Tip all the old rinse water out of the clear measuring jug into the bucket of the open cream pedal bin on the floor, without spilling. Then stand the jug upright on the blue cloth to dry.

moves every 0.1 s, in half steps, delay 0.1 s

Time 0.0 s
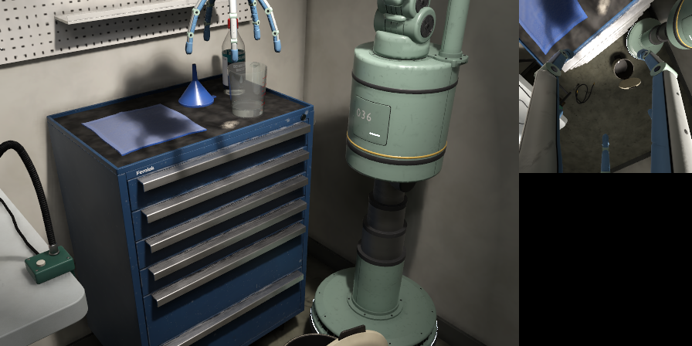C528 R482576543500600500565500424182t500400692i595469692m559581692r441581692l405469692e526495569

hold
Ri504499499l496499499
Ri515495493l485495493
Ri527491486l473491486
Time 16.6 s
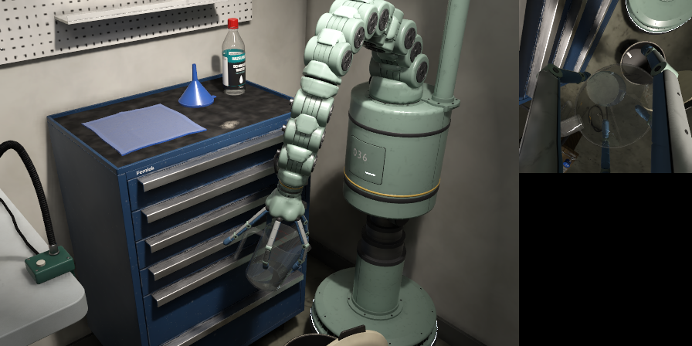C528 R506706528482598510527515405106t500446691i603467689m541556692r468545691l383462683e534580535

R500512500m477477498r525484496e502514500
R500526500m476477498r525484496e500526500
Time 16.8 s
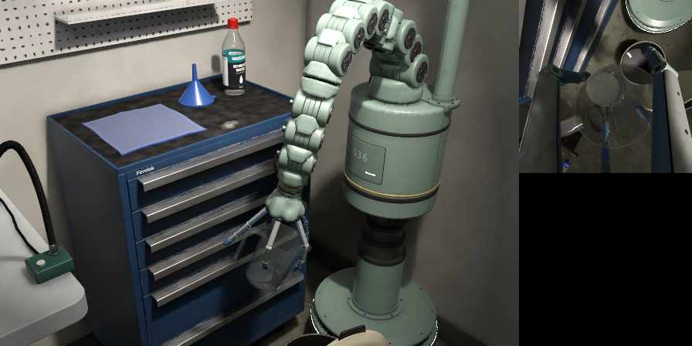C528 R506707528482598510527515405106t500446691i603467689m541556692r468545691l383462683e534581535

R500540500m476477498r525484496e502540500
R502550500m476477498r525484496e502550498
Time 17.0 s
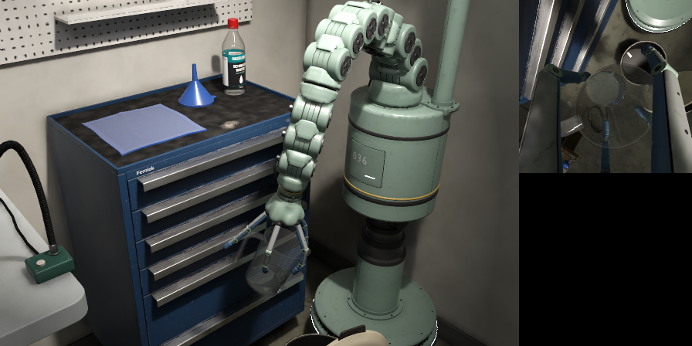C528 R506710528482598510527515405106t500446691i603467689m541556692r468545691l383462683e534584535

R500554500m476477498r525484496e502554498
R500552500m476477498r525484496
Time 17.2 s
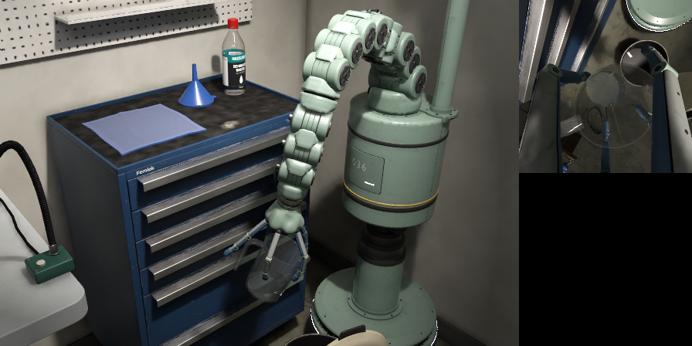C528 R506716528482598510527515405106t500446691i603467689m540556692r468545691l383462683e534589535

Rm476477498r525485496
Rm476477498r525485496
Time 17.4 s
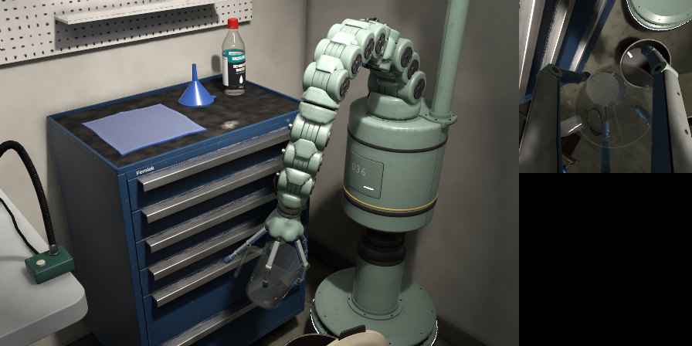C528 R505721528482598510527515405106t500446691i603467689m541556692r468545691l383462683e534595534

Rm476477498r525485496
Rt500527495m476477498r526485496
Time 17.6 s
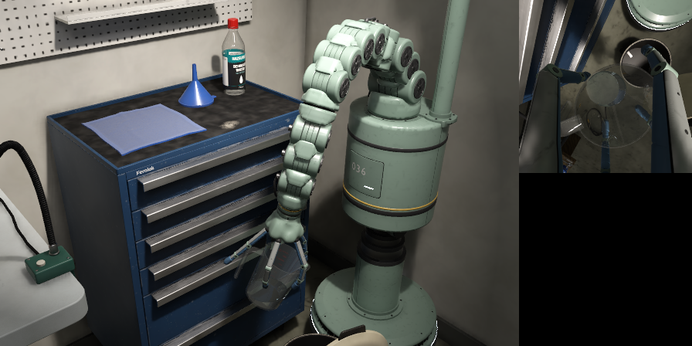C528 R506721528482598510527515405106t500446691i603467689m541556692r468545691l383462683e534595534

Rm476477498r526485496
Rm476477498r526485496
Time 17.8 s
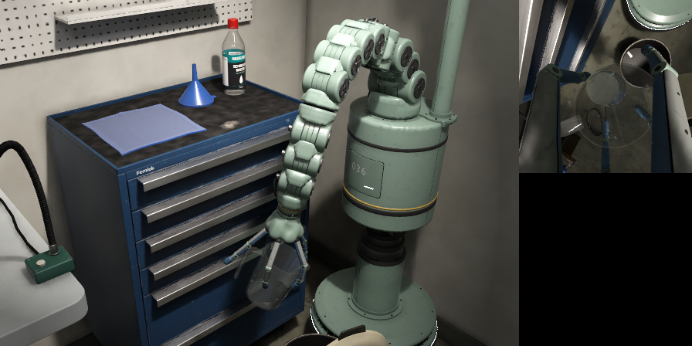C528 R506721528482598510527515405106t500446691i603467689m540556692r468545691l383462683e534595534

Rm475477497r526485495
Rm475477497r526485495
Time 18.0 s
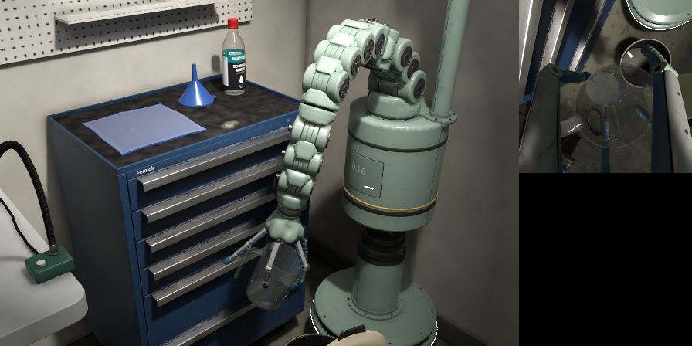C528 R506721528482598510527515405106t500446691i603467689m540556692r468545691l383462683e534595534

Rm475477498r526485496
Rm475477498r526485496
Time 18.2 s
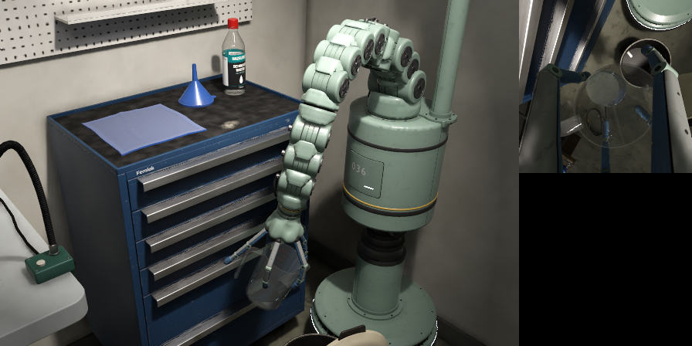C528 R506721528482598510527515405106t500446691i603467689m540556691r468544691l383462683e534596534

Rm475477498r526485496
Rm475477498r526485496
